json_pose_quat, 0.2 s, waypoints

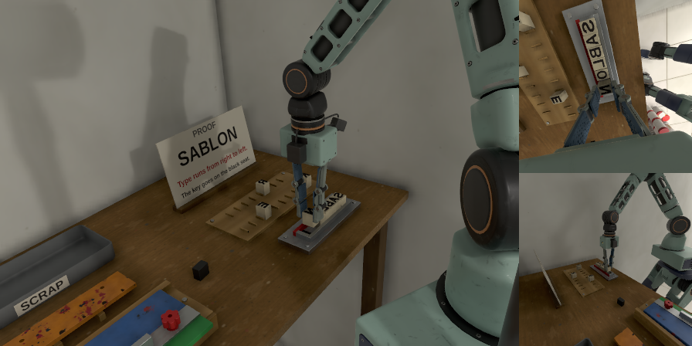R 459 1 909, 0 0 -100, -91 -42 0, 27. Base. Camera -201 408 1400, 81 -37 -46, -45 -89 -7
{"arm": {"position": [0.459, 0.001, 0.909], "rotation": [0.000, 0.841, -0.540, 0.001], "gripper": 0.027}, "base": [0.000, 0.000, 0.000]}

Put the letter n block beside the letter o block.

{"arm": {"position": [0.460, -0.001, 0.903], "rotation": [-0.004, 0.839, -0.544, -0.002], "gripper": 0.000}}
